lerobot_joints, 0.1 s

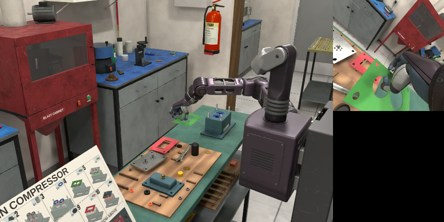R joints 92 62 -89 102 69 -62 39, 552 -256 148, 0 0 -100, 99 10 0, 11, tips 15 22 91, 15 54 92, 5 37 56, -9 35 49, -18 34 45. Torso joints 660. Base. Camera -202 885 775, 54 -75 -39, -81 -59 0
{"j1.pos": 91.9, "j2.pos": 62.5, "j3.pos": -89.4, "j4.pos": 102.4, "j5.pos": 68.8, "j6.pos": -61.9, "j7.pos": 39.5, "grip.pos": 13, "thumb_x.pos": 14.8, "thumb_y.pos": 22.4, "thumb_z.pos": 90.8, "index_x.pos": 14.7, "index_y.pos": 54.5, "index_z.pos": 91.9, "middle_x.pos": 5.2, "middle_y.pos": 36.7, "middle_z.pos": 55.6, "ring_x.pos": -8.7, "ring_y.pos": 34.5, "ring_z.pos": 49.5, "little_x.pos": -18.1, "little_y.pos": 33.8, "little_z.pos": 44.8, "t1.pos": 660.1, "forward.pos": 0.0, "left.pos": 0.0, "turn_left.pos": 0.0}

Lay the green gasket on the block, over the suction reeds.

{"j1.pos": 94.7, "j2.pos": 68.3, "j3.pos": -90.5, "j4.pos": 98.3, "j5.pos": 75.6, "j6.pos": -60.1, "j7.pos": 28.2, "grip.pos": 0, "thumb_x.pos": 14.0, "thumb_y.pos": 25.2, "thumb_z.pos": 88.9, "index_x.pos": 15.5, "index_y.pos": 49.3, "index_z.pos": 89.7, "middle_x.pos": 5.2, "middle_y.pos": 36.7, "middle_z.pos": 55.5, "ring_x.pos": -8.9, "ring_y.pos": 34.7, "ring_z.pos": 49.4, "little_x.pos": -17.7, "little_y.pos": 33.8, "little_z.pos": 44.6, "t1.pos": 657.8, "forward.pos": 0.0, "left.pos": 0.0, "turn_left.pos": 0.0}
